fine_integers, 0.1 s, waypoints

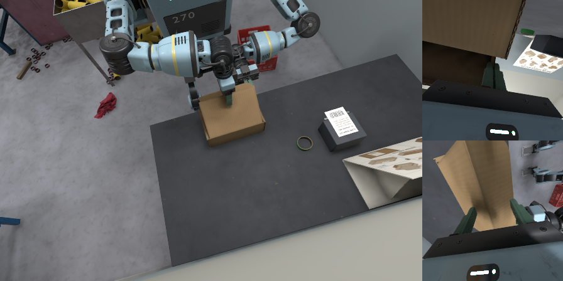R 467 20 971, 2 0 -100, -100 -1 -2, 75. L 461 130 914, 100 2 -9, -2 100 0, 2. Base. Camera 984 -81 1692, -43 0 -90, 25 96 -12
46749,2020,97076,-22185,22029,-159,7461,46132,13010,91362,-122,16581,120,192,0,0,0

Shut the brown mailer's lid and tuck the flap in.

46802,1986,96288,-22113,21888,-372,7610,45175,13256,91346,-181,16602,-6,1992,25,36,1
